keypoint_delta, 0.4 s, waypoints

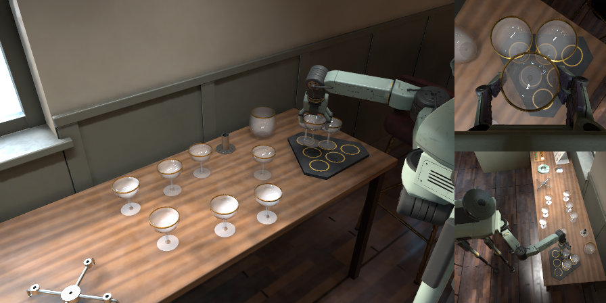R 337 740 1342, 14 91 39, 94 0 -34, 88. Base. Camera 900, -1 55 84, 100 1 0

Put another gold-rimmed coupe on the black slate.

R504503502507500500495500500 B500500500
